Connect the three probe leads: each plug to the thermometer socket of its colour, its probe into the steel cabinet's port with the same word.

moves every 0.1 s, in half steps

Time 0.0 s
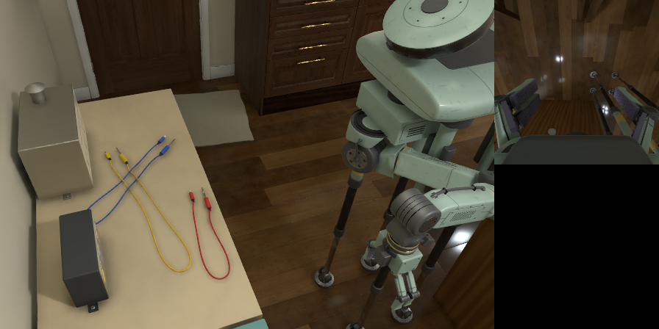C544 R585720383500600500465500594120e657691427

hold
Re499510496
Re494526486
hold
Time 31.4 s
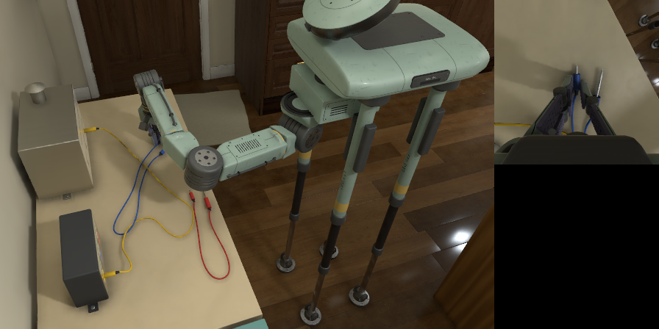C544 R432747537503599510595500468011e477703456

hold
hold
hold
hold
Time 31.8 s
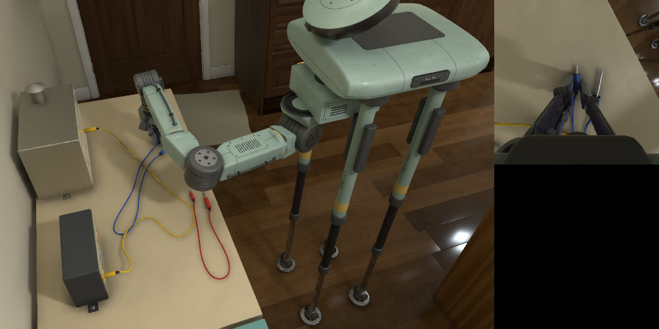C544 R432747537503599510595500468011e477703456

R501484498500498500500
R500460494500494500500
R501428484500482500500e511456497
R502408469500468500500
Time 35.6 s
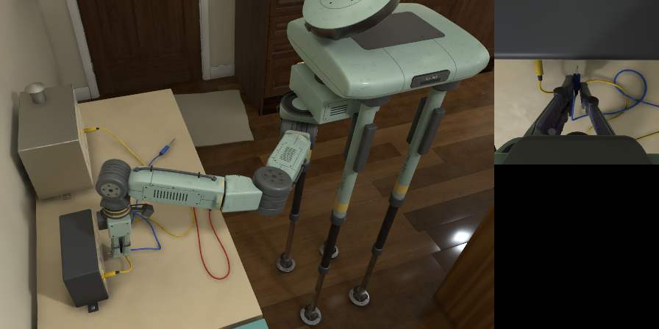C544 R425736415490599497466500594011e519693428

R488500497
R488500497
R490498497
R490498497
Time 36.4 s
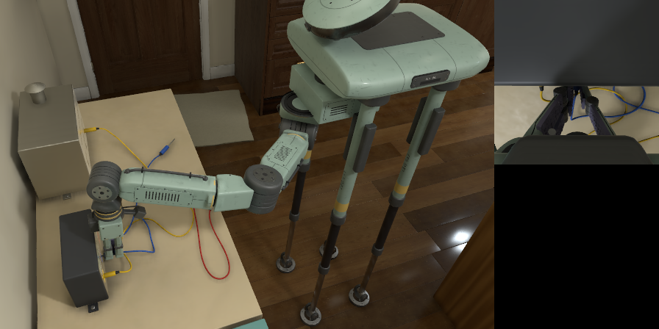C544 R421736413491600497467500594011e514694430

R488498497499500504500
R487498496
R485498496
R485498496
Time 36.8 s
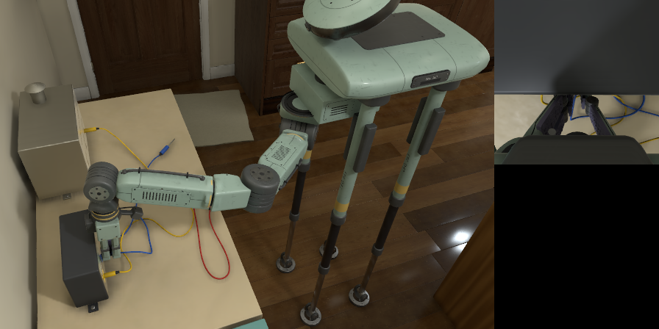C544 R420736413491600497466500594011e512694431

R483498495e492492506
R481498495
hold
R498504499500500500500
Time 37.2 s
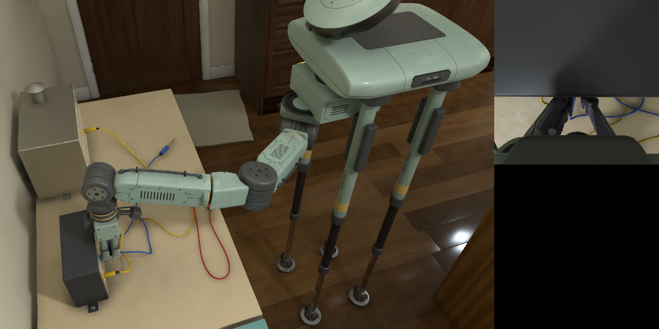C544 R419736413492600498466500594011e511693432

hold
hold
hold
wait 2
R500502500501500498500
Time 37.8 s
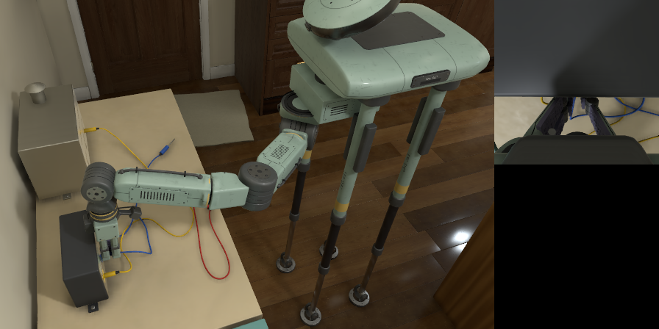C544 R419736413492600497466500594011e511693431

R504502501
R504502501501500496500
hold
R504502501502500499500
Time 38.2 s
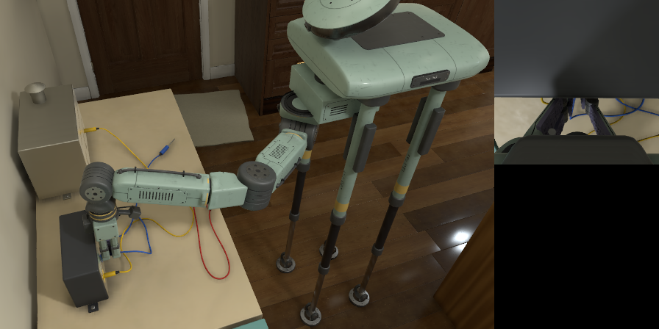C544 R419736413493600498466500594011e510693432

hold
hold
R504502501501500498517
R502502501
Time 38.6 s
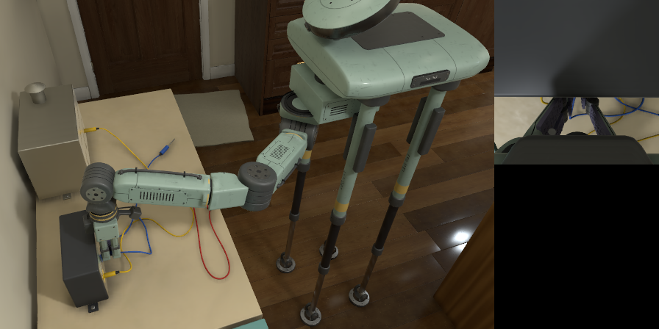C544 R420736413493600498466499594014e511693431

hold
R500498500
R510486503
R521470512500502500500
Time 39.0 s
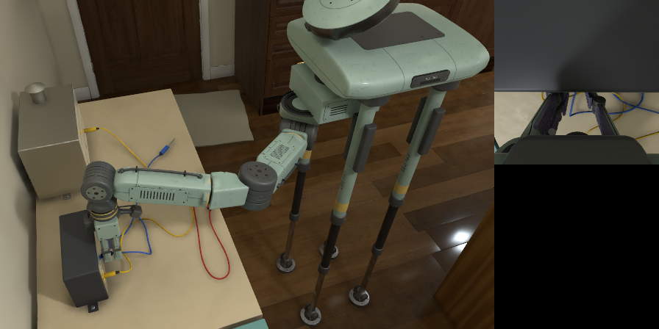C544 R421734413493600498466499594028e511693431

R536454535500512500500
R541448561500528500500
R533460588500546500500e538480492
R521480608502558501500e524492494
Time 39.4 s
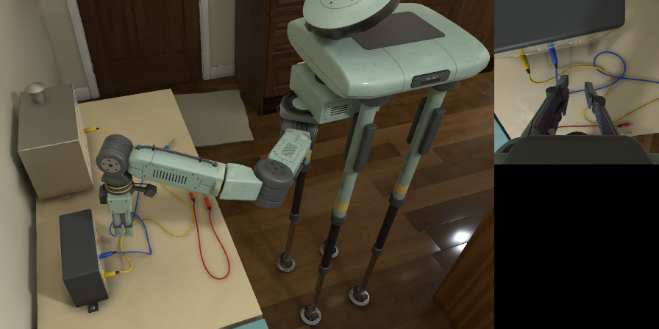C544 R428725428492600500491500600028e519689429

R512494618501568502500e507504496
R507498616503572503500e494512498
R505500614504576501500e485512502
R505500607504574501500e474514505
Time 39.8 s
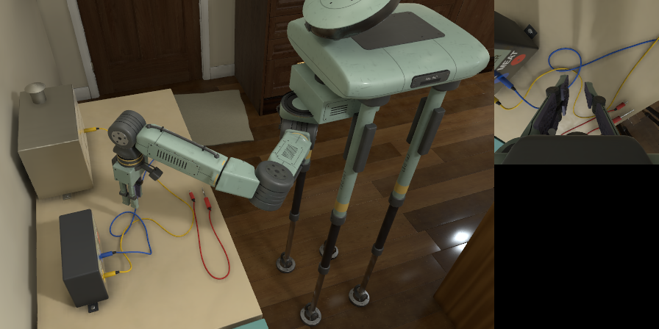C544 R430725453492600505543499590028e520690429

R504500605504574501500e471518506
R505500601506574502500e466516509
R504502603506576502500e467500514
R505500601503574503500e468486518
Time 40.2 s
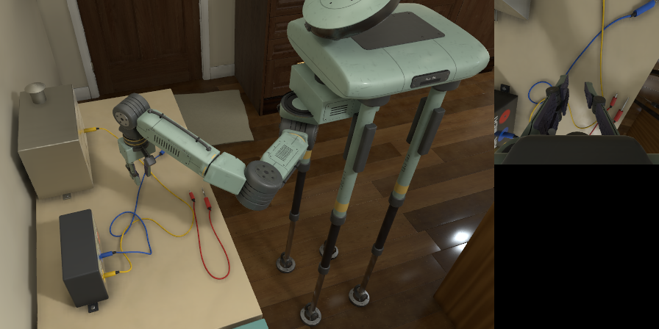C544 R431725475495599512584498554028e513692431

R506500604503574503500e459492522
R507500606506572502500e447508525
R507500608506572500500e439514531
R506502610504572499500e435508538
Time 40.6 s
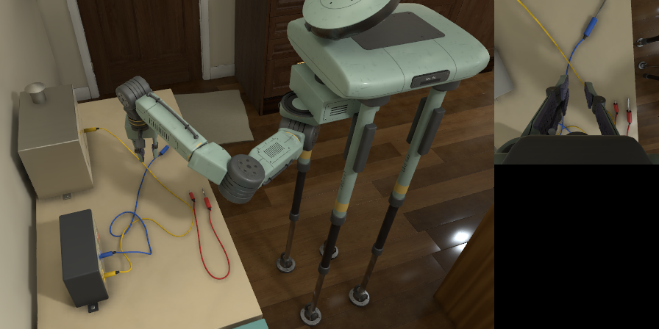C544 R432725498501599516600498502028e502692436

R507510614504568501500e442486544
R506518605504560501500e448486544
R506524581504544501500e455506535
R503528555502528501500e466516524
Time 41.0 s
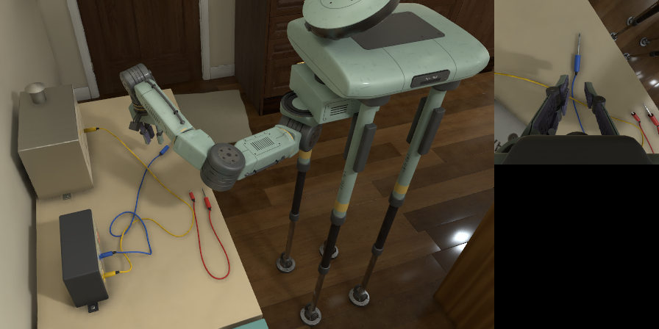C544 R433729518507598516593499463028e491691445

R503526534502516501500e480516513
R501518519502508501500e490508507
R501512511
R500508506
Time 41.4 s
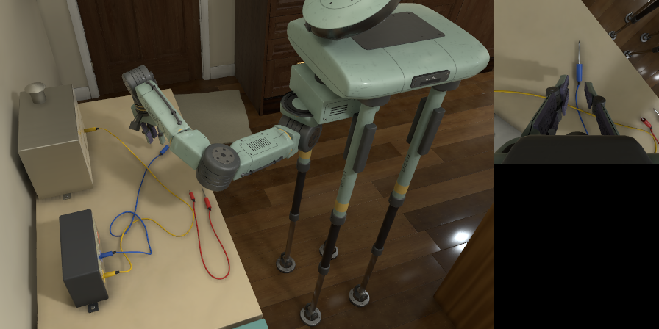C544 R434733522508598516591499458028e487693447

R499506504
R499504502
hold
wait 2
R502508501
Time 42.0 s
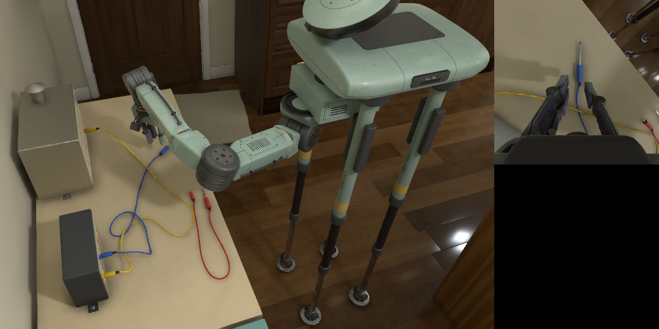C544 R433733523508598516591499458028e487694447

R504520499
R509534498
R509544498498500501500
R508546500
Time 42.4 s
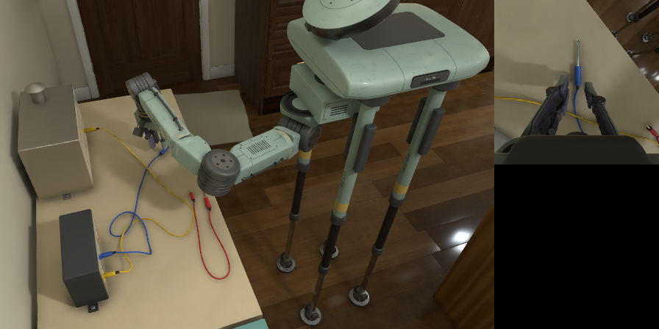C544 R435740523508599515591499458028e488697446

R504540499e504514493
R502528499
R500518500500500500472
hold
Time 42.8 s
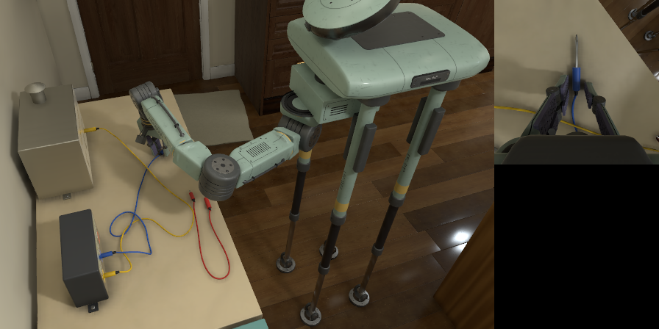C544 R436747523508599515591499458027e488700445

R500504500
hold
hold
R502502501
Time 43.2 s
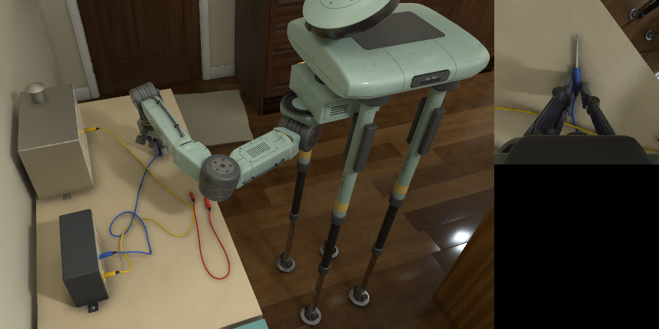C544 R435747523507599515591500458013e488700445

hold
hold
hold
hold
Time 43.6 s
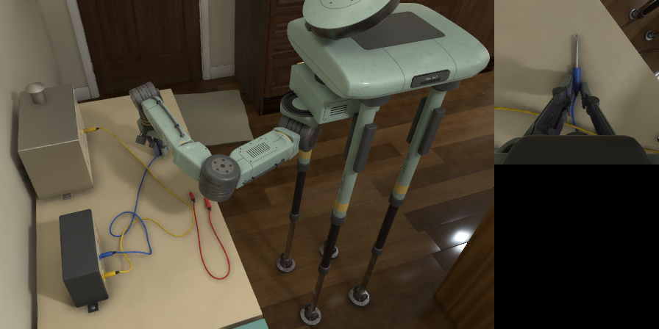C544 R436747523507599515591500458013e488700445

R498486499500496500500
R496470501500488500500
R493458502500466500500e505466504
R489454503500444500500e512454501
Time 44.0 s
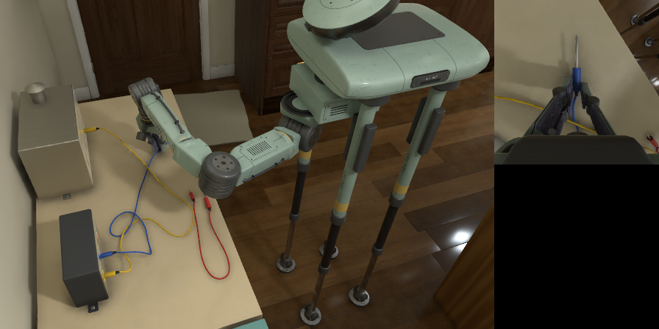C544 R435742523505599516595500469013e489696445

R484456504500432500500
R480462505500428500500
R476470506500424500500e506458510
R471476506500426500500e504456514
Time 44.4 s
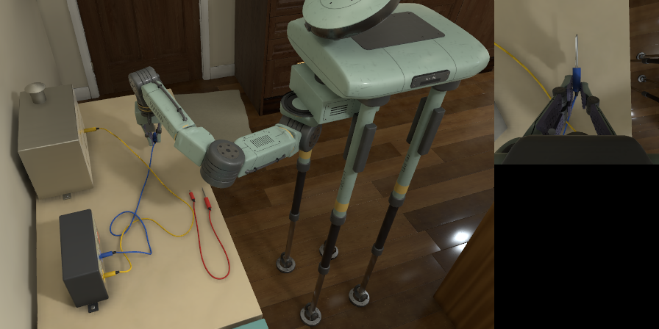C544 R431733524497599516598499522013e491687446

R469486508500424500500
R466494509500426500500e484492518
R464500509499426502500e480498519
R465504507499426502500e478506519
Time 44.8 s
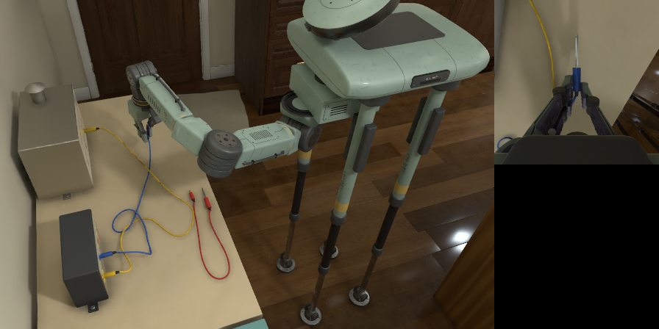C544 R423731525489599512572500570013e488683450

R465506507500424500500e475508522
R467510507500426500500
R463510506499424502500
R463510506499426502500e472504532
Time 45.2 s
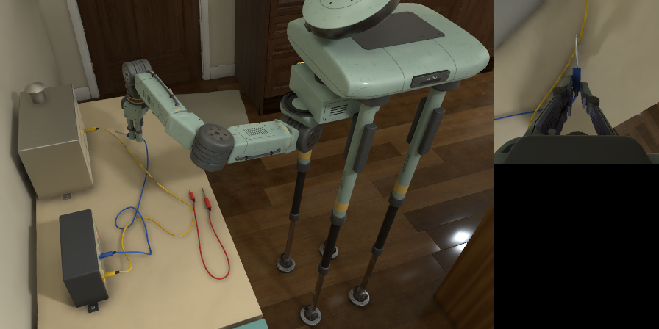C544 R416733527485599504523500597013e483683456

R460510503500426500500e467512534
R456510502500430500500e471502537
R459508499499444502500
R464506496499464502500
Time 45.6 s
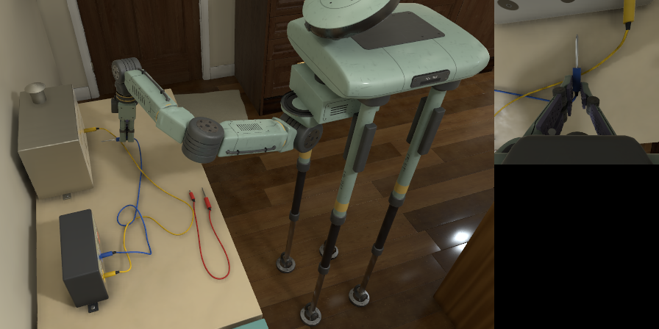C544 R407735527485599495474500596013e477684464

R471506494500484500500
R476504495500494500500
R483502495
R488500497
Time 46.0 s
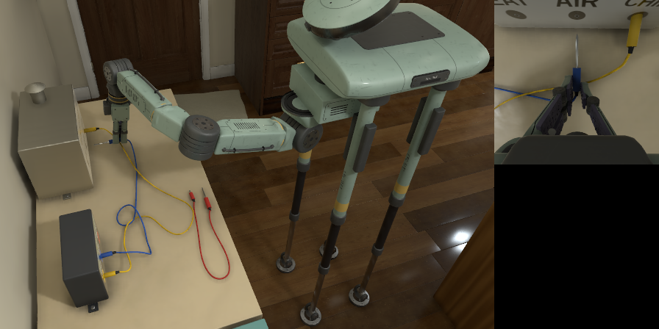C544 R401736526485599494466500594013e474685467

R492500498
hold
hold
hold
hold
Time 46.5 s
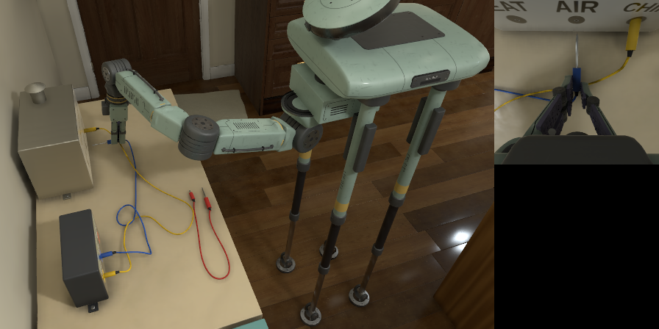C544 R400736526485599494466500594013e474685467

R497500497
R493500496
R491500495
R490498497
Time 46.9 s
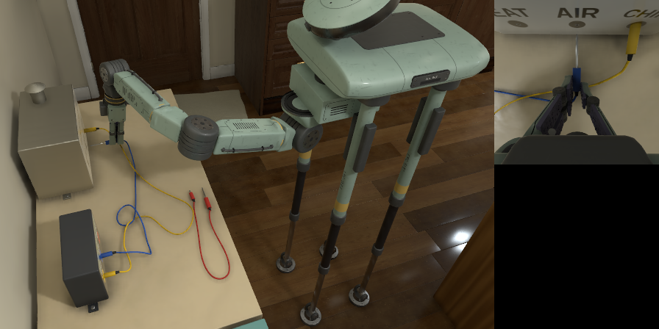C544 R399736525485599494466500594013e474686467

R490498497
R491500495
R491500495
R490500497
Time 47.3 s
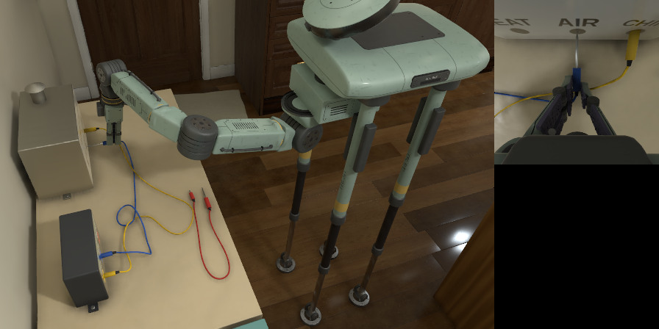C544 R397736524485599494466500594013e473686468

R490500497
R490500497
R488500497e498494508
R488500497
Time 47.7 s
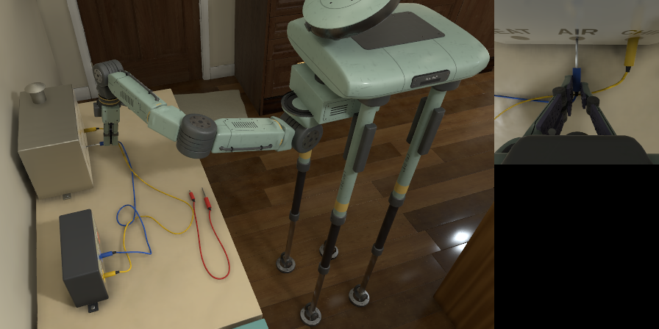C544 R394736523485599494466501594013e473686469

R492498498
hold
hold
hold
R493500496
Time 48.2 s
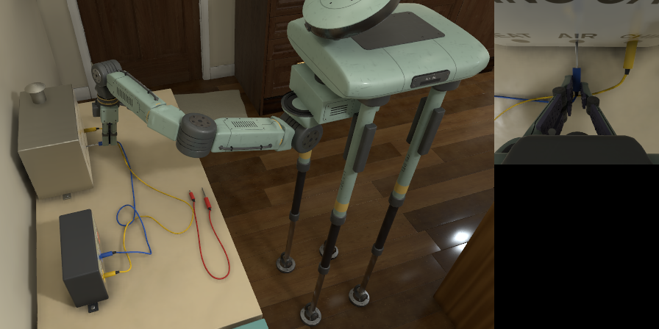C544 R394736523485599494466500594013e472686470

R483500493
R477500492499500502500
R476500491499500504500
R472500490
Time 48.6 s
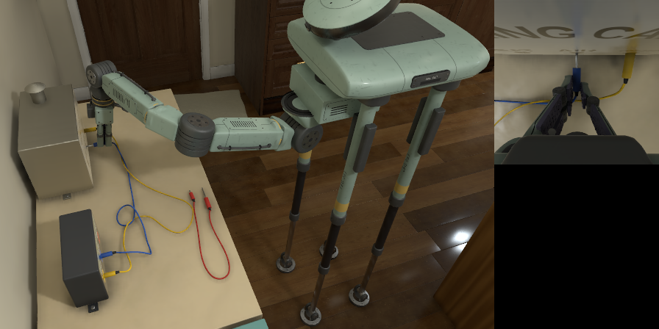C544 R390736522485599494467500594013e471687472

R470500489498500506500
R465500486498498508500
R463500485497498510500
R465500486497500510500
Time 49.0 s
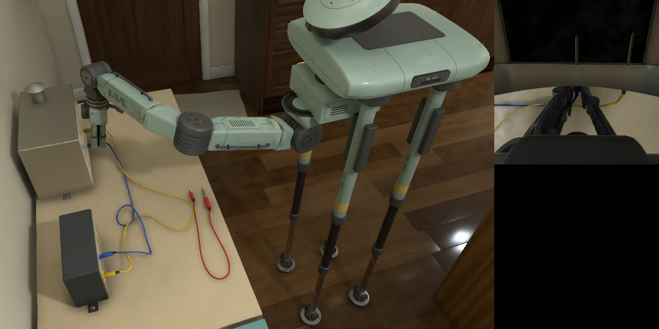C544 R385736520483598493466500594013e470688474

R468500487
R476500491
hold
hold
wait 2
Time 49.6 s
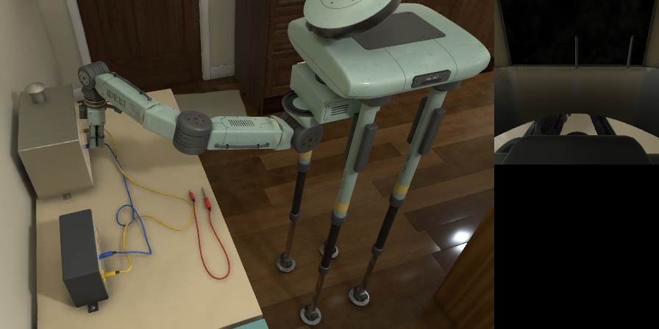C544 R384736520484599493467501594013e469689475

R491500495498498506500e503492497
R502500499500500500500e505490495
R504500499
R504500499
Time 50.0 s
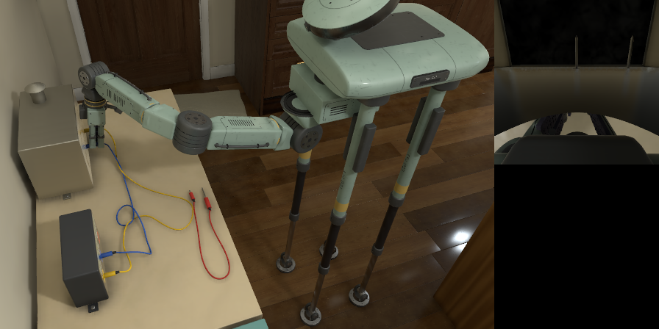C544 R384736520484598494467501594013e469687475

hold
hold
R504500501
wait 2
R504500501501498498515
hold
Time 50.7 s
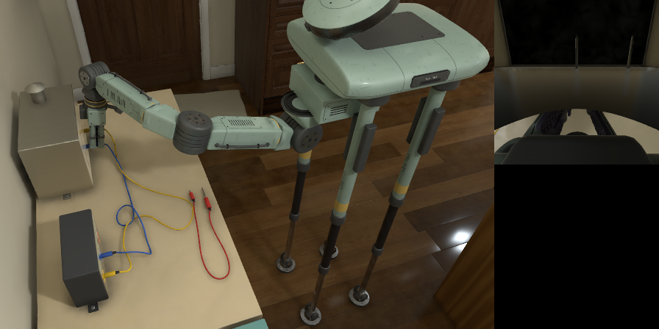C544 R385736520484598494467501594015e469687475

R502500501
R500498500
R510486503
R524472505500502500500
